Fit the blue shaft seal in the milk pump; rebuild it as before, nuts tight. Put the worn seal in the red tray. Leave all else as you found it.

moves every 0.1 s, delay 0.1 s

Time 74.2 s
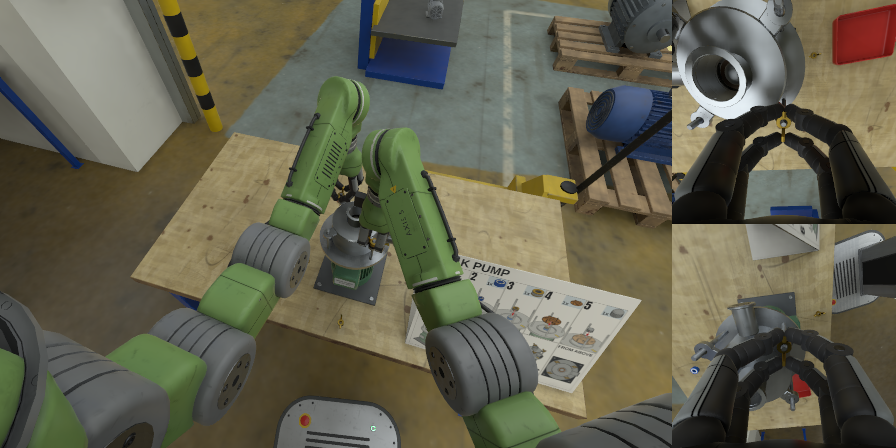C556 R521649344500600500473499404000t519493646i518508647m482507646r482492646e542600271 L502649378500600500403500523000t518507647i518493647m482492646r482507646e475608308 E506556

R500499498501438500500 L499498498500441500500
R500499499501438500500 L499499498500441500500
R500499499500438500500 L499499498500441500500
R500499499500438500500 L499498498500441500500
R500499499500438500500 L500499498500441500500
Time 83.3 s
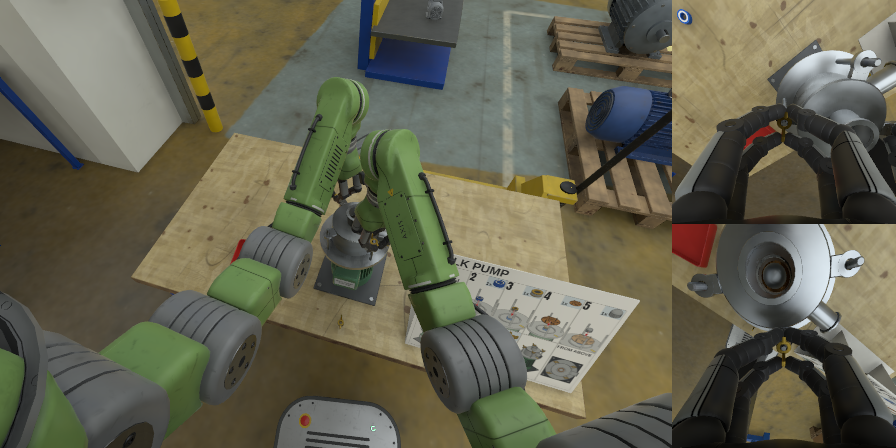C556 R521649344500600500587500549000t519493646i518508647m482507646r482492647e542605272 L502649378500600500559500419000t518509647i518494646m482492646r482507646e476612310 E506556

R500499499500486500500
hold
hold
R500498499t500507497i500487495m500491496r500511495 L499498499t500492496i500511495m500511495r500491495
R500497499t500502499i500496499m500497499r500504499 L499496499t500497499i500504499m500504499r500497499
R500493499t500499500i500501500m500501500r500499500 L500493499t500501500i500499500m500499500r500501500
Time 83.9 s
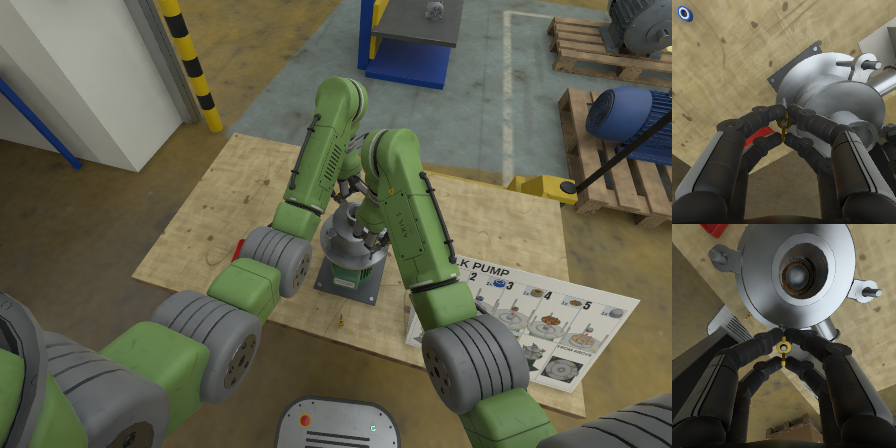C556 R521649344500600500575500567000t519493646i518508647m482507646r482491647e542604271 L502649378500600499560499420000t518510647i518494646m482492646r482507646e475613310 E506556

R499490498t500499500m500501500r500499500 L500490498t500501500i500499500
R499488498t500499499i500502499m500502499r500499499 L500487498t500501499i500498499m500498499r500501499
R500490498500504500500t500498499i500502499m500502499r500498499 L499489497500504500500t500501499i500497499m500497499r500501499
R500494499500525500500t500494500i500507500m500506500r500495500 L499494498500523501500t500506500i500492500m500493500r500507500
R500498499500547500500t500493501i500508500m500508501r500494500e499511506 L499498499500543501500i500491501r500508501
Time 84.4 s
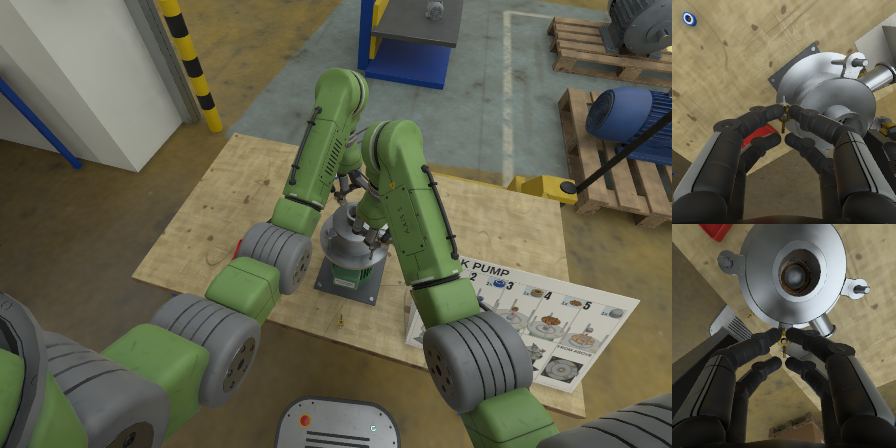C556 R521645344500600500578500562005t519490646i518510647m482509646r482489646e542601272 L502645378501600500556500417005t518512646i518492646m482489646r482509646e476610311 E506556

R500500499500559500500i500506500r500495500 L500499499500553500500m500495501
R500500499500562500500t500497500 L500499499500555500500
R499499499500562500500 L499499499500555500500
R499499499500561500500 L500499498500555500500
R500499498500562500500 L500499498500555499500
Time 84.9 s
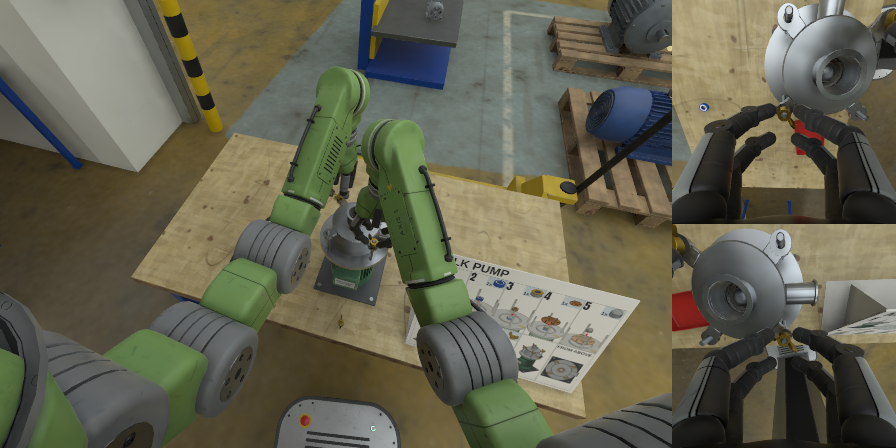C556 R521645344500600500592500461018t519483647i518517647m482516647r482483647e541607274 L502645378500600500464500407017t518517647i518484647m482483647r482516647e475607309 E506556

R500499498500562500500 L500499498500555500500
R500499499500562500500 L499499499500555500500
R500500499500561500500 L500499499500556500500
R500500499500561500500 L499499499500556500500
R500500499499562500500 L500499498500555500500
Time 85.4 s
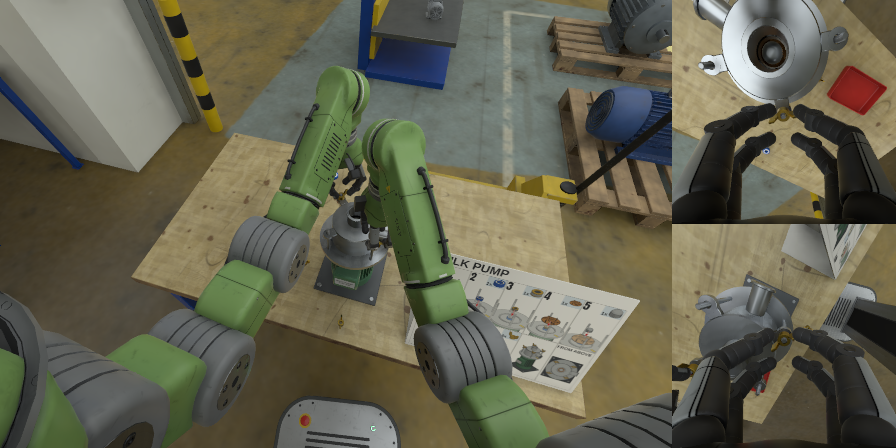C556 R521645344500600500505500400019t519483646i518517647m482517647r482483647e541610275 L502645378500600500402500481017t518517647i518484647m482483647r482516647e475603309 E506556

R500499499499562500500 L500499498500555500500
R500499499500558500500 L500500498500555500500
R500499499500537500500 L499499499500555500500
R499500498500514500500 L499499499500551500500
Re500486498 L500499499500533500500e498477497
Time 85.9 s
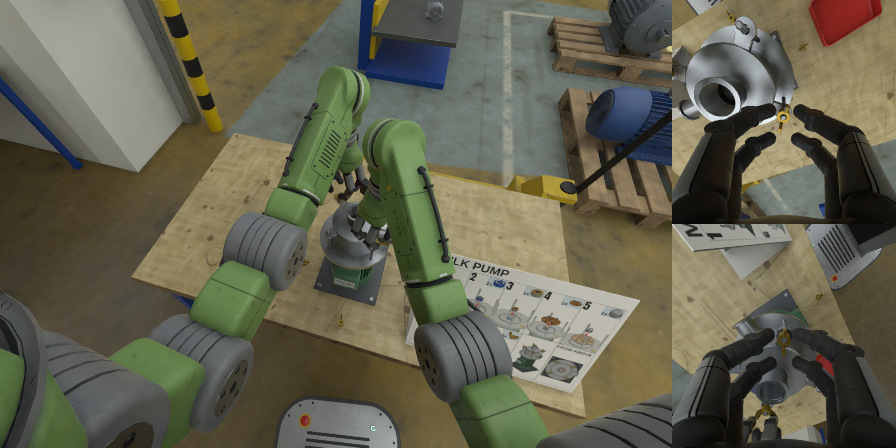C556 R521645344499600500426499433019t519483646i518517647m482517647r482483647e541610275 L502645378500600500430500572017t518517647i518484647m482483647r482516647e475599307 E506556

Re500486498
R500499499
L499499498501500500500
L499499499
R500499499
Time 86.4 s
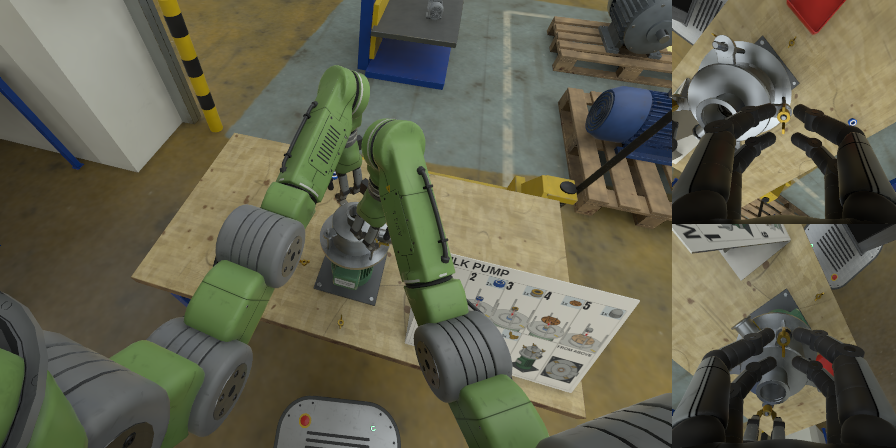C556 R521645344500600500426500433019t519483646i518517647m482517647r482483647e541610275 L502645378500600500446500584017t518517647i518484647m482483647r482516647e474593306 E506556

R500500499t500503500i500497500m500497500r500503500 L500500499t500496500i500503500m500503500r500497500
R500508499t500505500i500494500m500495500r500505500 L500508499500499500500t500494500i500505500m500505500r500495500
R500515498500499500500m500495500r500505500e500506497 L500515498t500494500i500505500m500505500r500495500e500504501
R500512499t500505500i500494500m500495500r500505500e501501498 L499512498500499500500t500494500i500505500m500505500r500495500e499503500
R500504499t500505500i500494500m500495500r500505500 Lt500494500i500505500m500505500r500495500
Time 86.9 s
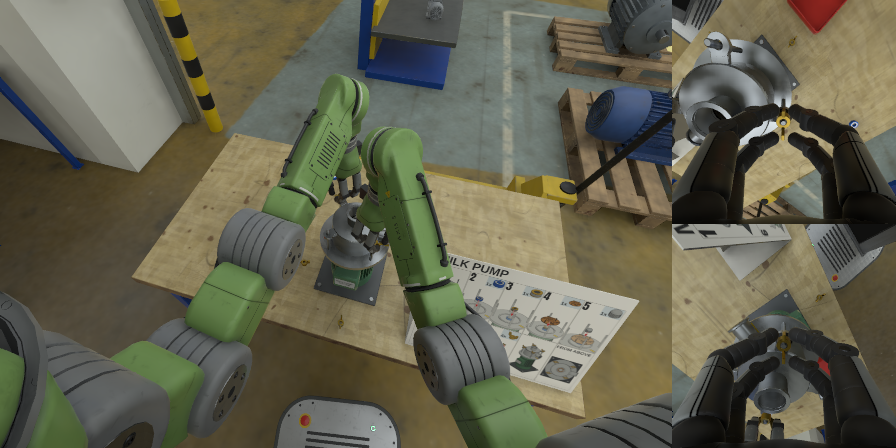C556 R521650344500600499426499432009t519488646i518512647m482512647r482487647e541613274 L502650378499600500445500584007t518511647i518488647m482488647r482512647e474596306 E506556

Rt500505500i500494500m500495500r500505500 Lt500494500i500505500m500506500r500495500
R500499498500497500500t500505500i500499500m500494500r500505500 L500499499500496500500t500499500i500505500m500506500r500495500
R500499499500480499500t500501499i500496498m500498499r500502499e500493500 L500499499500478500500t500497499i500503499m500503499r500498499
R500499499500462500500t500504498i500490496m500494497r500508496 L500499499500458500500t500493496i500508496m500509495r500493496
R500499499501452500500t500507496i500484493m500489494r500514493 L500499499500447500500t500488494i500513493m500515492r500488494
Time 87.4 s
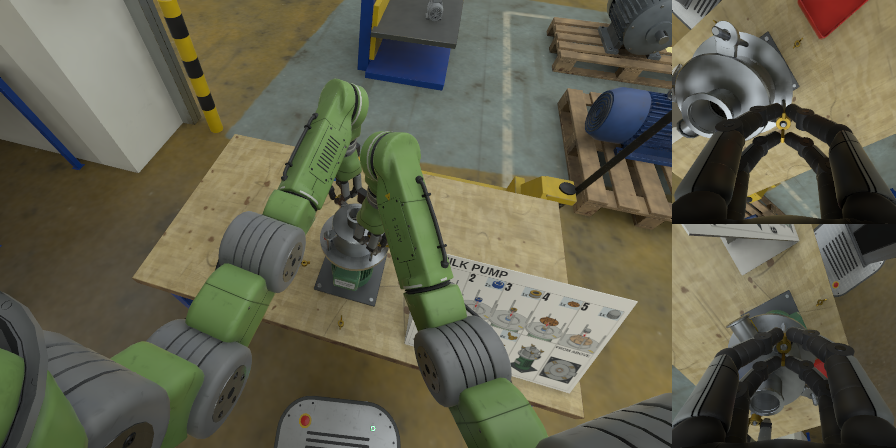C556 R521651344500600499440500420002t519492647i518510648m482507647r482490647e541612274 L502651378500600500429500570001t518508648i518491647m482490648r482508647e474598306 E506556

R500499499501450500500t500509496i500482492m500486493r500517492 L500499499500445500500t500488494i500515493m500517492r500487494
R500499499500449500500r500516493 L500498500501444500500i500515493
R500499499500452500500i500484492r500515493 L500498500501444500500
R500499499500470500500 L499498500500444500500
R500499499500488500500 L499498500500444500500
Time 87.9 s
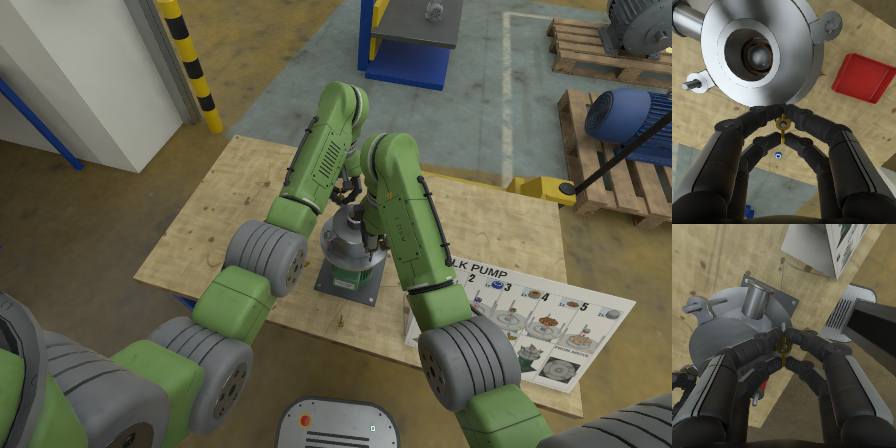C556 R521651344500600500523500403000t519493646i518508647m482507646r482492646e542608272 L502652378500600500402500478000t518507647i518492647m482492647r482507646e474603307 E506556

L499498500500444500500
L499498500501444500500
L498498500501444500500
L498498500500443500500
L498498500500443500500
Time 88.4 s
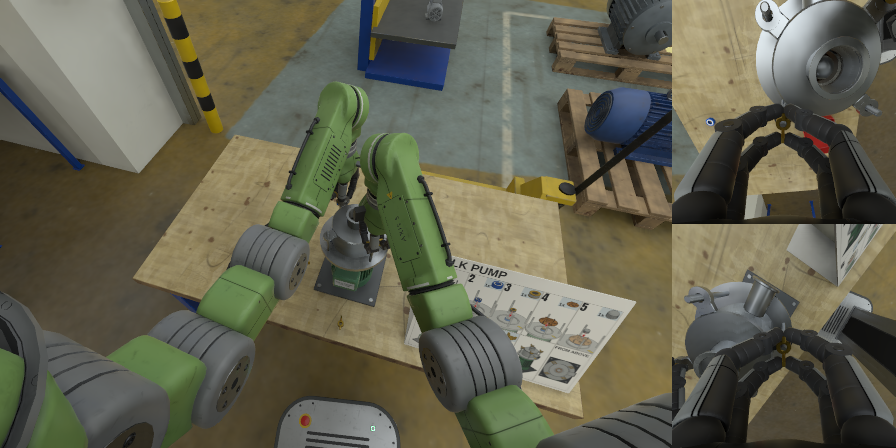C556 R521651344500600500527500404000t519493646i518508647m482507646r482492646e541607272 L502652378500600500458500409000t518507647i518492647m482492647r482507646e475608308 E506556

L498498500500448500500
L498499499500467500500
L498499499500487500500
hold
hold
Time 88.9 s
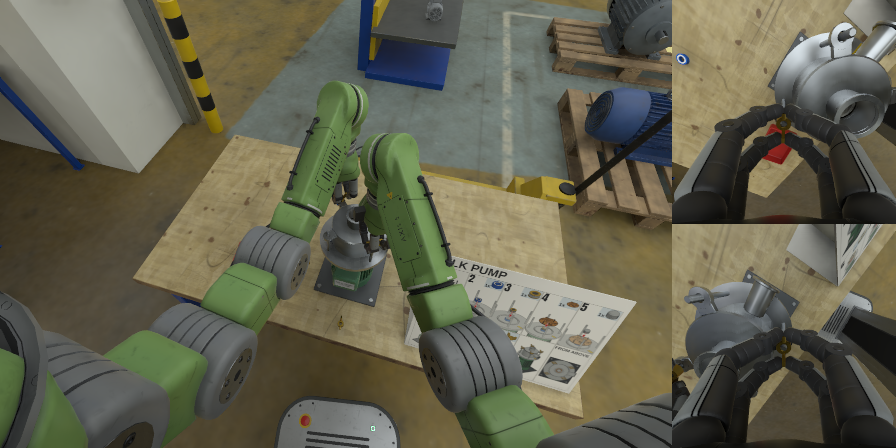C556 R521651344500600500527500404000t519493646i518508647m482507646r482492646e541607272 L502651378501600500527500404000t518507647i518492646m482492647r482507646e475610308 E506556

Ri500486493m500488494r500513494 Lt500490495i500514493m500514493r500488494
R499497499t500508496i500488494m500489495r500512495 L498497499t500491496i500512494m500512494r500490495
R499495499t500507497i500489495m500491496r500511496 L498495499t500492497i500511495m500511495r500491496
R499493499t500506497r500510496 L498493499i500510495m500510495
R500493498i500490495m500492496 L498493499t500493497i500510496r500492497
Ri500490496r500509496 L498495499i500509496m500509496
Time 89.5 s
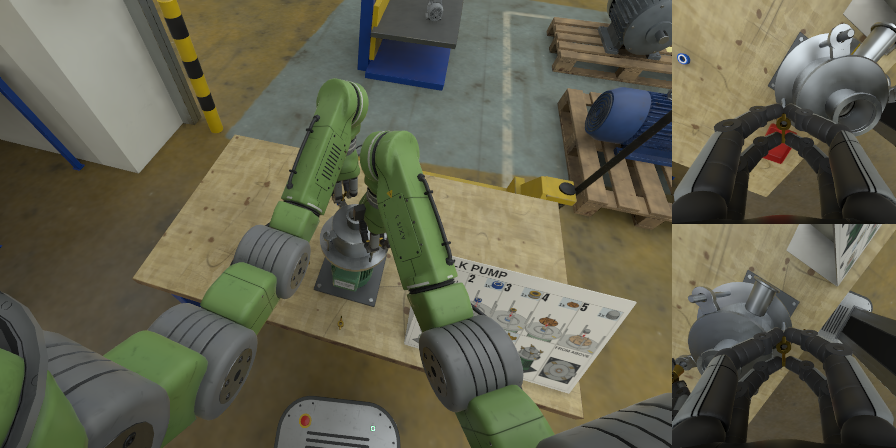C556 R521650344500600500527500404000t519493646i518508647m482507646r482492647e541606272 L502650378501600500527500404000t518507647i518492646m482492647r482507646e475609309 E506556

Rt500505498i500491496m500492497
hold
R499499499m500493497r500508496 Lm500508496r500492497
hold
hold
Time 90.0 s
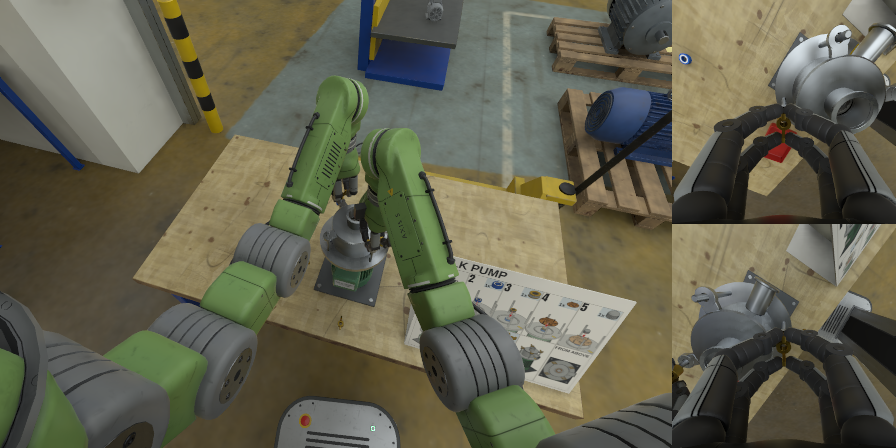C556 R521649344500600500527500404000t519492646i518508647m482507646r482492646e541606272 L502649378501600500527500404000t518507647i518492647m482492647r482508646e475609309 E506556

hold
R498499498
hold
hold
hold
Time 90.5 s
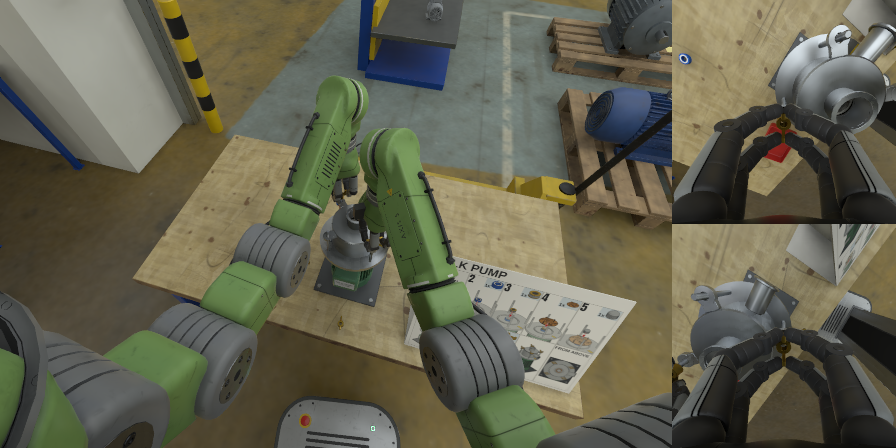C556 R520649344500600500527500404000t519492646i518508647m482507646r482492646e541605272 L502649378501600500527500404000t518507647i518491647m482492647r482508646e475609309 E506556

L497485498
R499497499500501500500r500508497 L494473497500504501500t500494497i500509496r500493497
R497486498500503500500 L487475493500510500500
R494476496500508500500 L478489489500517500500
R485478491501520500500e494497503 L468507485500525500500
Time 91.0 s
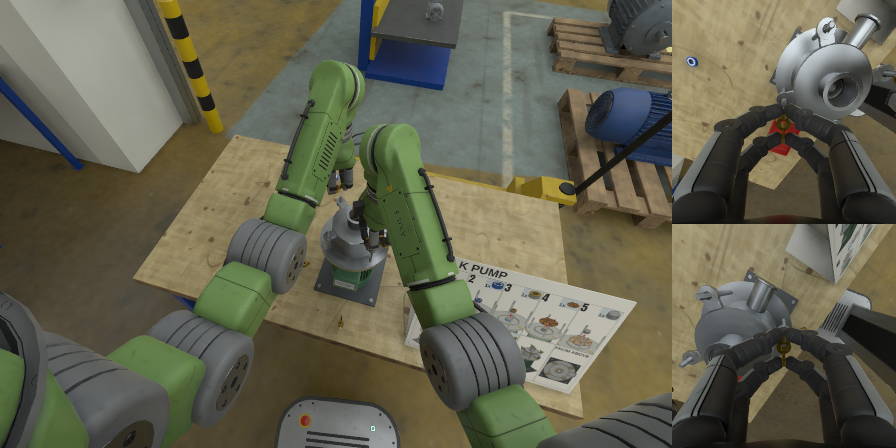C556 R520645343500600500524500403000t519492646i518508647m482507646r482491646e541604272 L498641376500600500518500402000t518507647i518492646m482492647r482507646e474605308 E506556

R476487487500532500500e492504501 L461523483500531500500
R470497485500538500500e490507499 L456535481499534501500e476517474
R469503485500540500500 L454539481499535501500e477517472
R470512485500541500500e491512497 L454541480500536500500e478520472
R471518485500541500500e491511495 L455542480500536500500
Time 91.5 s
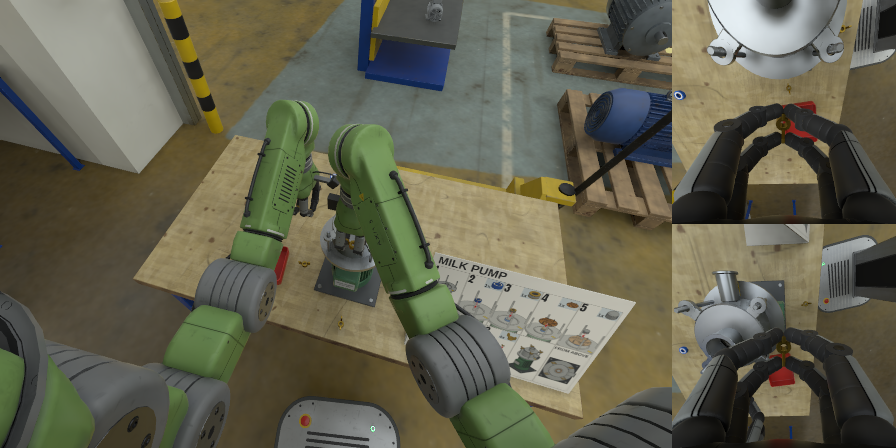C556 R507642337500600500464501407000t519492646i518508647m482507646r482491646e538606271 L477656368500600500462500408000t518507647i518492646m482492647r482507646e463612296 E506556

R471525485500541501500e492515495 L455541480500536501500e489511486
R471535484500541501500e496511497 L455542480500536501500e483518475
R472545485500539501500 L454541480501536500500
R474554486500537501500 L454541479500536500500
R478558488501532501500 L455540480500536501500
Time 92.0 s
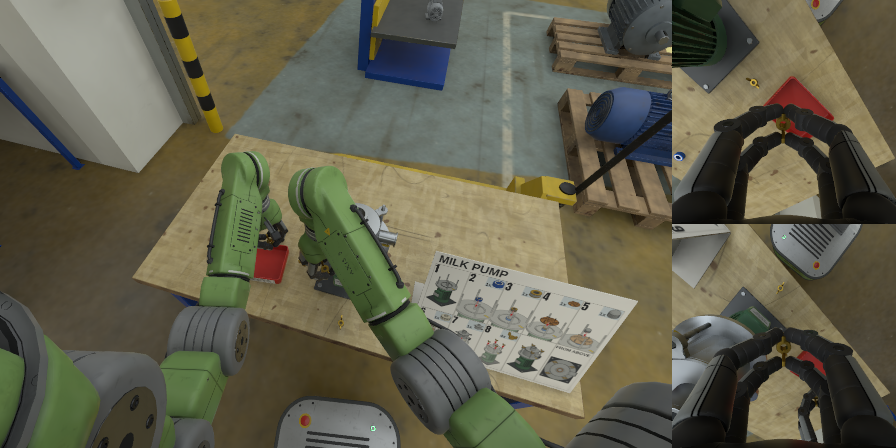C556 R492659330501600499411500454000t519492646i518508647m482507646r482491646e534612268 L453677358501600500413501450000t518507647i518492646m482492647r482507646e453622282 E506556

R481560490501527501500 L455541480500536501500
R485562491501522501500 L455541480500536501500
R489563493501517501500 L455541480501536501500
R493562495501512501500 L457540480501535501500
R495559496501509501500 L459537482501533501500
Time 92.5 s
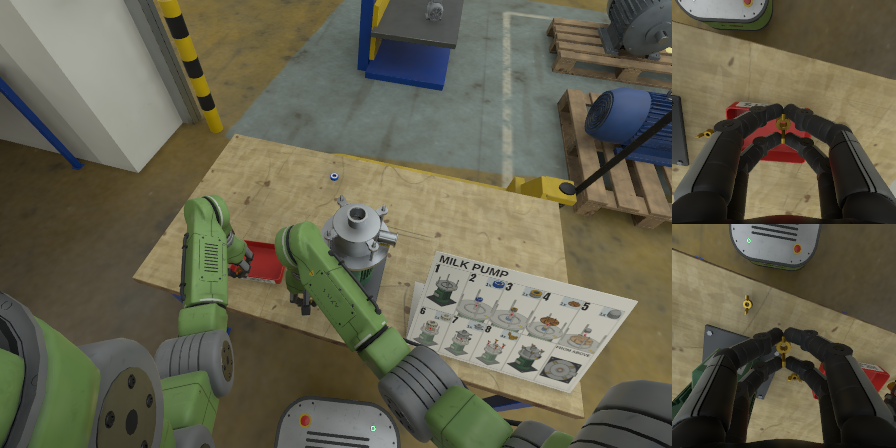C556 R483692326501600499400501494000t519492646i518508647m482507646r482491646e532629266 L429699347501600500401501514000t518507647i518492646m482492647r482507646e448628273 E506556

R497550497501506502500 L466532485500527501500
R499541498501503502500 L474527488500521501500
R501531499 L484523493501513501500
R501524500 L492520496501507501500
R501517500 L498515498
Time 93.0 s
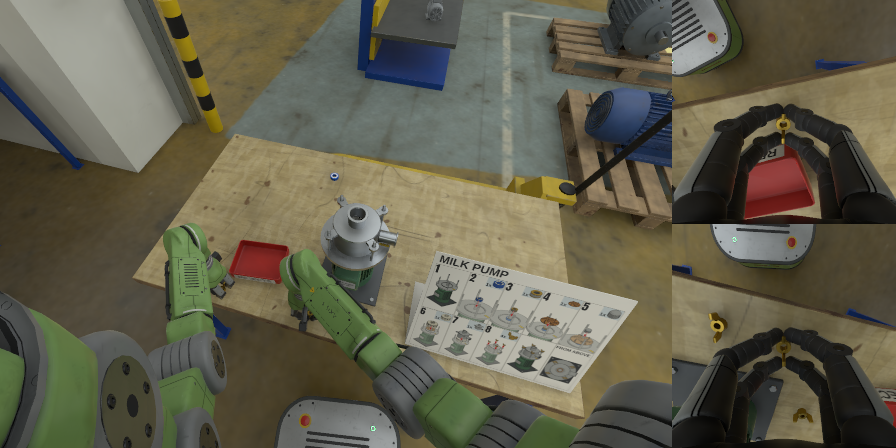C556 R482715325500600499400500502000t519492646i518508647m482507646r482491646e530634267 L415715341501600500414501550000t518507647i518492646m482492647r482507646e444631272 E506556

R501512499 L501511498
R501506499 L501506499
R501502499
hold
hold
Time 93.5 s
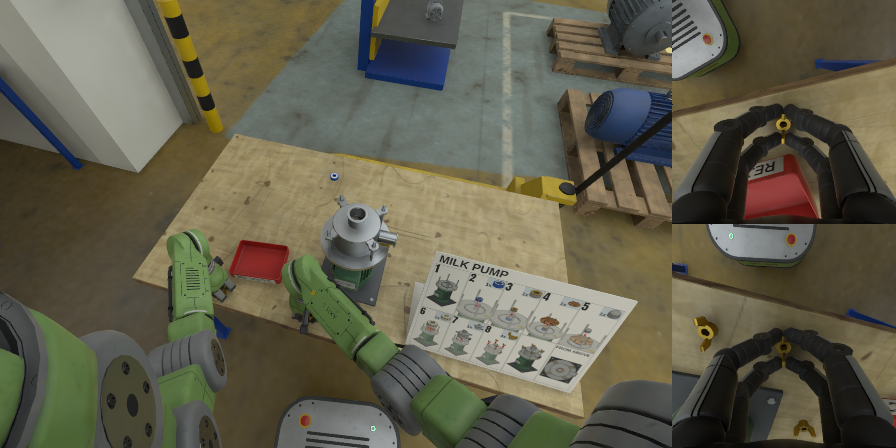C556 R482719325500600500400500501000t519492646i518508647m482507646r482491646e529635268 L415719341500600500414500551000t518507647i518492646m482492647r482507646e443632273 E506556

R501499499
hold
R502499500
hold
hold
hold
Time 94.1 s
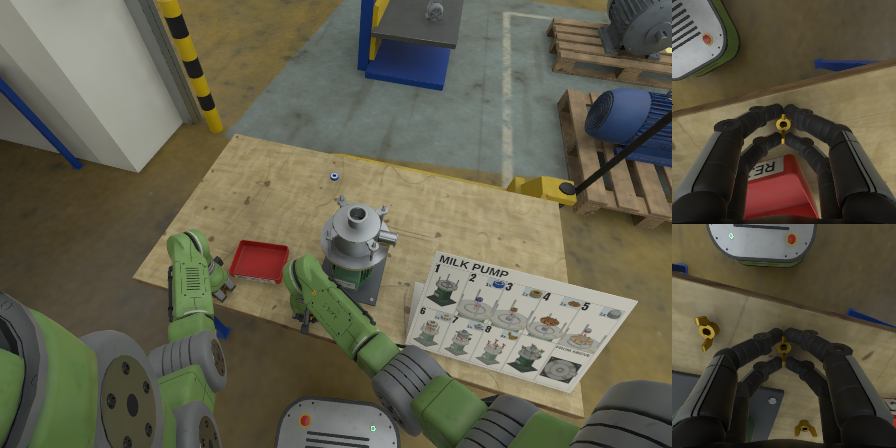C556 R482719325500600500400500501000t519492646i518508647m482507646r482491646e530635268 L415719341500600500414500551000t518507647i518492646m482492647r482507646e443632273 E506556

Rt500503499i500496499m500497499r500504499 Lt500497498i501505498m501504498r501496498
R501500499500499500500t500499500i500499500m500499500r500501500 Lt500499500i500501500m500501500r500499500
R501500499500500500500i500501500m500501500r500499500 Lt500501500i500499500m500499500r500501500
Rt500498500i500502500m500502500r500498500 Lt500501500i500498500m500499500r500502500
R501500499500501500500t500498500m500502500 Lt500502500i500498500m500498500r500503500
R501497499t500497500i500503500m500503500r500497500 L501497499t500503500i500497500m500497500r500503500
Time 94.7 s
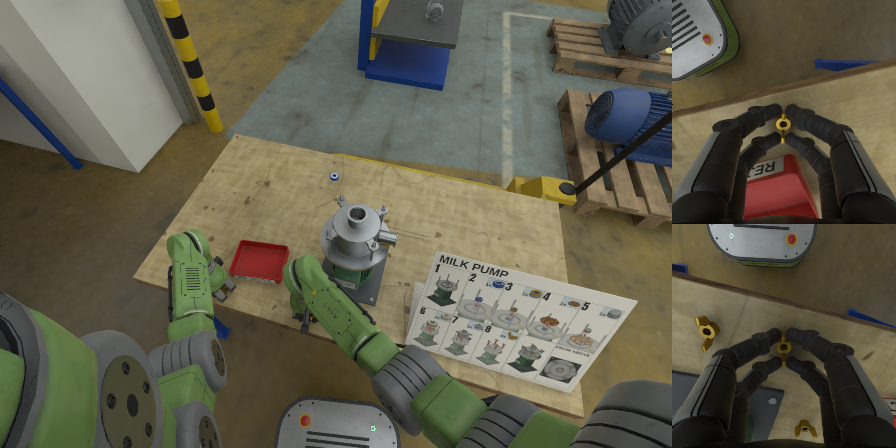C556 R482719325500600500400500501004t519490646i518510647m482509647r482490647e530635268 L415719341500600500414500551003t518509647i518490647m482490647r482509646e443632273 E506556

R501483499t500492500i500509500m500509500r500492500 L501484500t500508500i500493500m500493500r500507500
R501468499t500487500i500514499m500514500r500487500 L503469500500501500500i500494500m500494500
R501453500t500483500i500517499m500517500r500483500 L510459502500504500500r500505500
R503444501500499500500t500483500i500518500m500518500r500482500e501495499 L518455505500507500500e505486498
R504438504500498499500i500513500m500513500e500489502 L525451509499509500500e503490501
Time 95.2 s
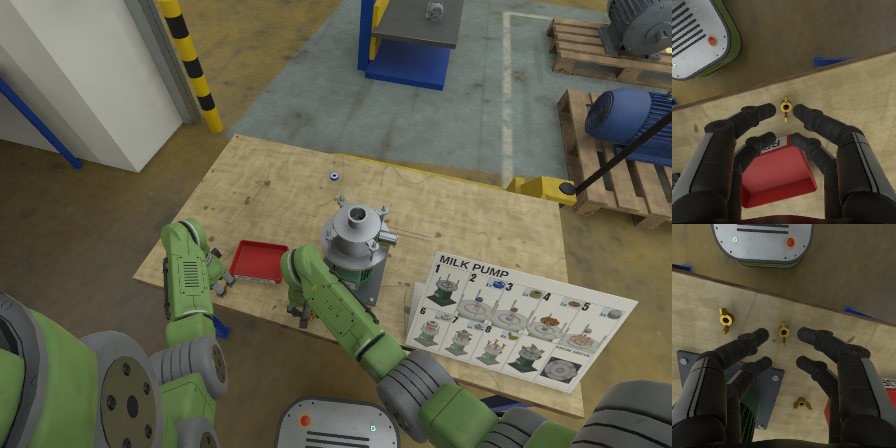C556 R483705325499600500400499502035t519474647i518525647m482524647r482475647e532634266 L417707342500600501416499554017t518517647i518483647m482483647r482516646e445630271 E506556

R505436506499497499500 L529448511499511500500
R507436508499497499500 L531447512499512500500
R510437511499496500500 L532446511499512499500
R512437513499494500500 L533445511499512499500
R515438516499493499500 L533445511500513499500
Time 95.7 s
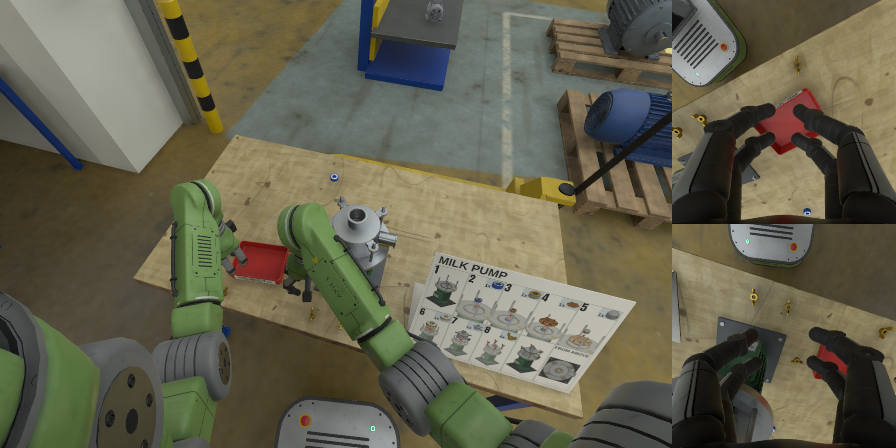C556 R486673330499600500400499495054t519465647i518535647m482534647r482465647e532628268 L432681348500600500428500570018t518517647i518483647m482483647r482517646e448625272 E506556

R517441519500492499500 L533446511500513500500
R521443523500490499500 L532447511499512500500
R526448529500488499500 L530450510499511500500
R530454534500486500500 L527455509499510499500
R534467538500484500500 L522463507500508499500
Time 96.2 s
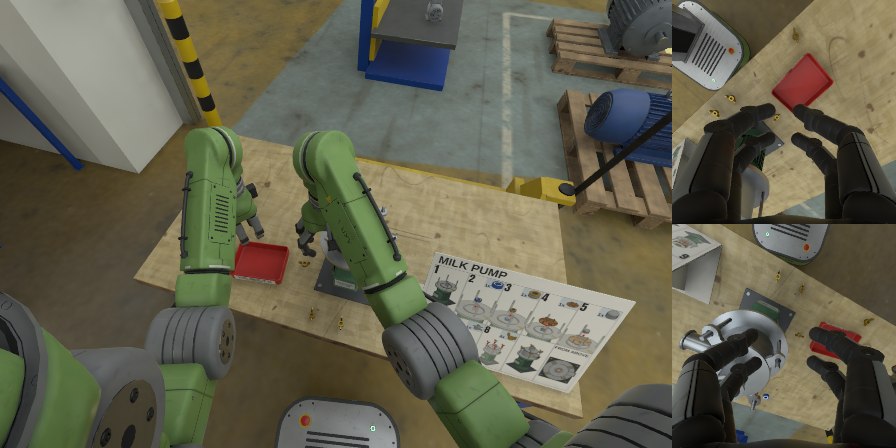C555 R496645342500600500403500477054t519465647i518535647m482535647r482465647e531610277 L448654354499600500445499583018t518517647i518483647m482483647r482517646e451612279 E506556

R535479539500483499500 L517472505500507499500
R531494535500485499500 L510484502
R525506527500488500500
R515519515501493500500
R507527506502497500500
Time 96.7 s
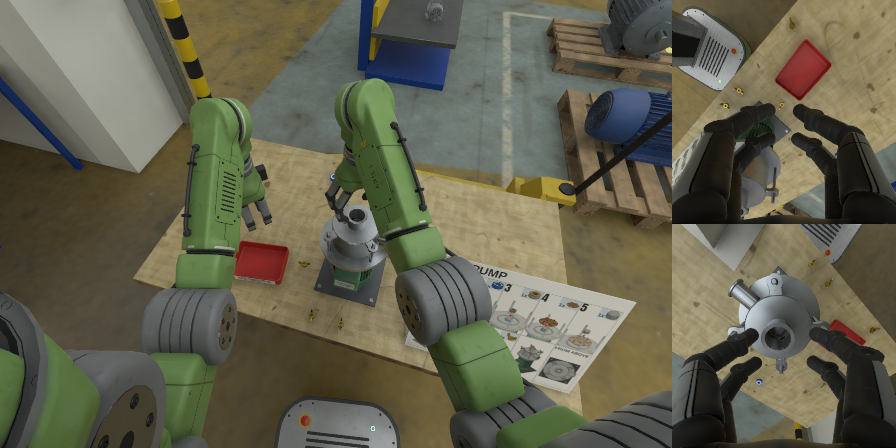C556 R511640360500600499412499453054t519465647i518535647m482535647r482465647e534599289 L453644356500600500452500588018t518517647i518483647m482483647r482517646e453604282 E506556

R502527500 L500499498
R500523498
R500517498500500500500
R500513498
R501507499
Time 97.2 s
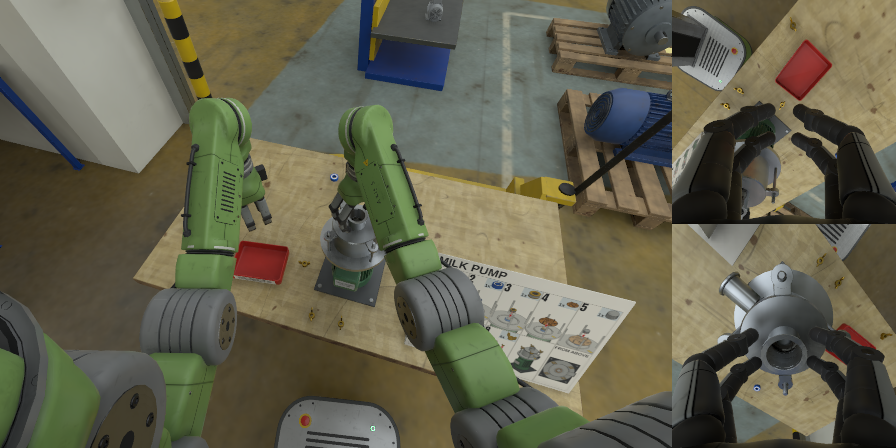C556 R512652361500600499412500452054t519465647i518535647m482535647r482465647e535607290 L453644356500600500452500587018t518517647i518483647m482483647r482517646e453604282 E506556

hold
hold
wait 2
R500499499t500503500i500497500m500497500r500503500 Lt500502500i500498500m500498500r500502500
Rt500508500i500492500m500491500r500509500 Lt500508500i500493500m500493500r500508500
Rt500512500i500488500m500488500r500512500 Lt500513500i500488500m500488500r500513500
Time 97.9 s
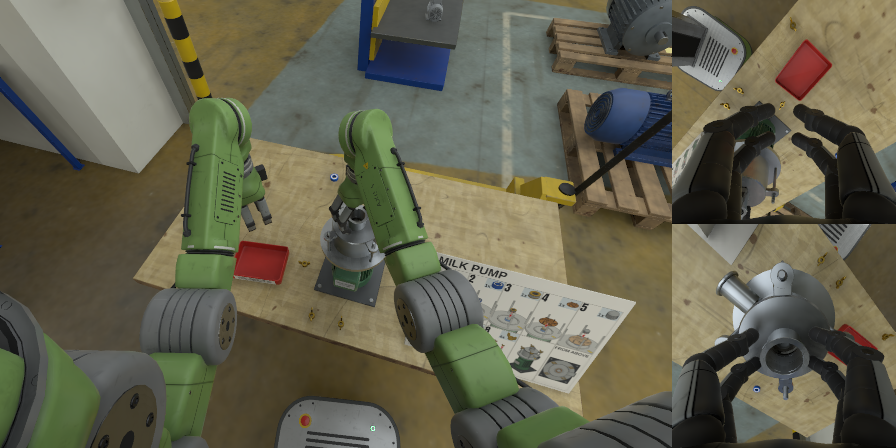C556 R512653361500600500412500452051t519467647i518534647m482533647r482466647e535608289 L453644356500600500452500587020t518518647i518482647m482482647r482518646e453604282 E506556

Rt500512500i500488500m500488500r500513500 Li500489500
Rt500512500i500488500m500488500r500513500
Rt500504499i500493498m500493498r500507498
Rt500514494i500478491m500477490r500522490
Rt500527485i500462478m500460477r500539477
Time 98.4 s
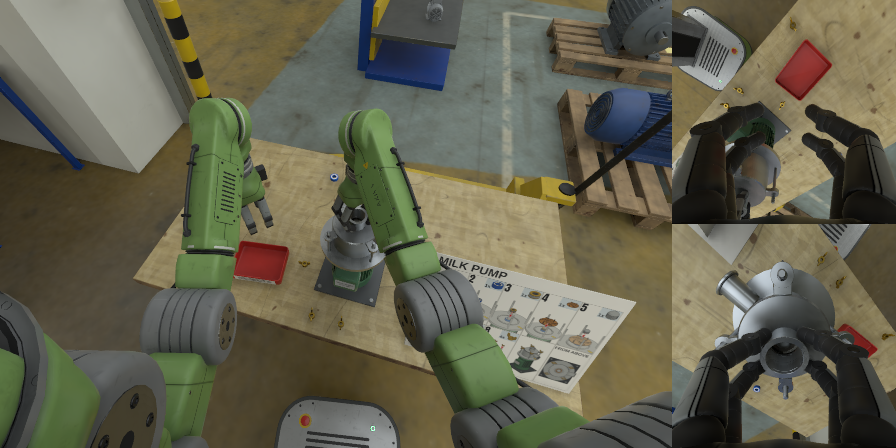C556 R512653361500600500412500452026t519480647i518521647m482522647r482479647e535608289 L453644356500600500452500587044t518530647i518470647m482471647r482530647e453604282 E506556

R501496499t500533480i500455470m500453468r500547468
R501481499t499529484i500459475m500456473r500544473
R501464499t498520490i500468482m500463480r500537479
R500448500t497522489i500463479m500459476r500541476
R500439499t497525486i500460474m500456471r500545470 L503499498
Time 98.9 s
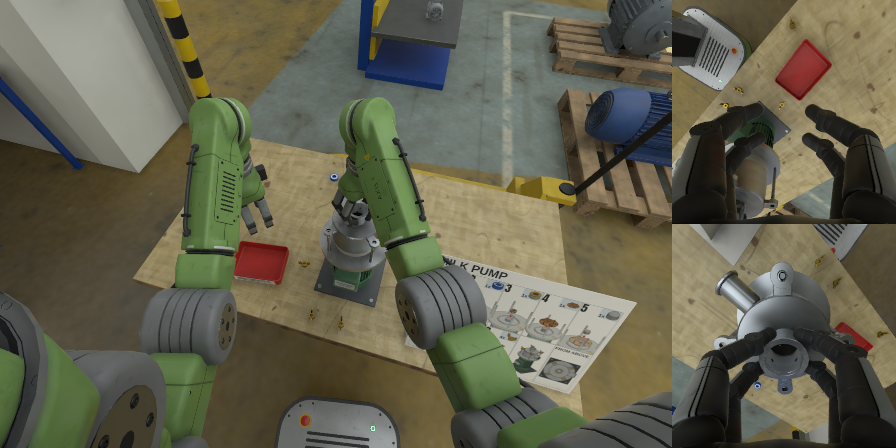C556 R512645360499600499412499452017t520485644i518518645m482520646r482480646e535605289 L453644356500600500452500587044t518530647i518470647m482471647r482530647e453604281 E506556

R501436499t498527484i500458472m500454469r500547468 L516499499
R506441501r500546469 L532499500
R519454505i500458473m500455471r500546470 L548499502
R534466509t498527485 L558499503
R547482512 L564500504
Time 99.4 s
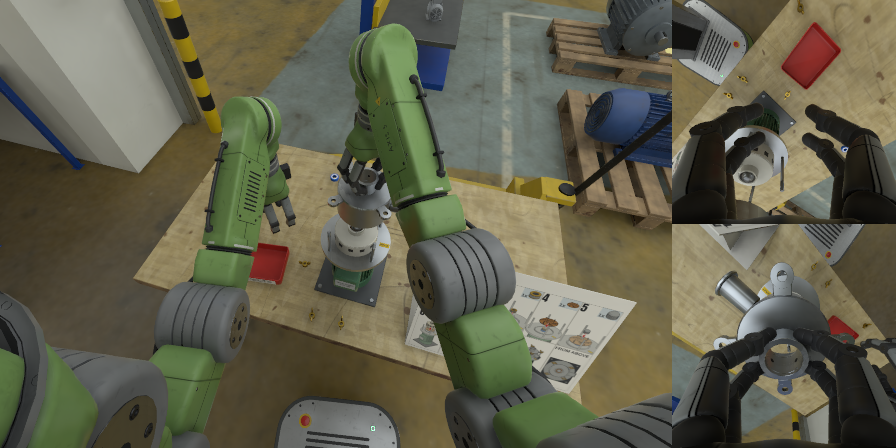C556 R517620362499600500412499452016t520485644i518518645m482520646r482480646e537585292 L468645357500600500452500587044t518530647i518470647m482471647r482530647e457605283 E506556

R553495513 L566500503500500500500e525496516
R554506513 L565500503e527493515
R551512512e521507509 L561501502e515495509
R545522510 L552503501
R539530509 L541506501
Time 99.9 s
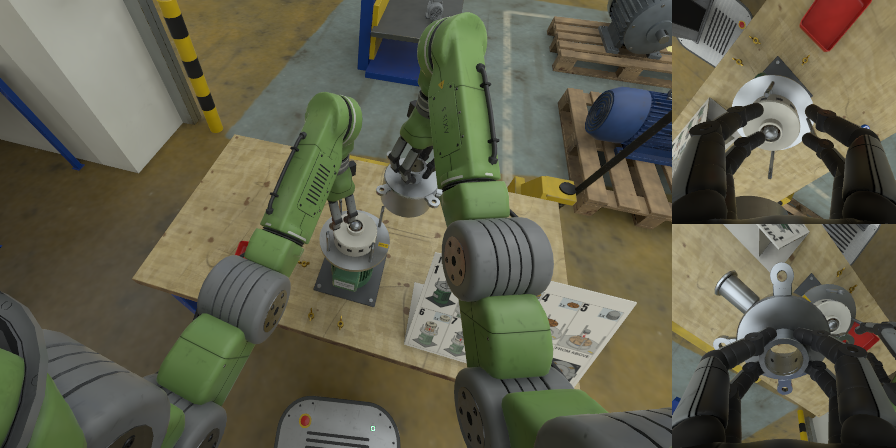C556 R543622370499600499412499452016t520485644i518517645m482520645r482480646e546583296 L500645359499600500452500588044t518530647i518470647m482471647r482530647e469602290 E506556

R531539507t497526485i501458472m501455470r501546469 L527516501
R524545506 L515526500
R517549503e505518503 L505527499e503521502
R511550502i501458472m501455470r501546469 L500523498
R507551500i501458472m501455470r501546469 L498516498
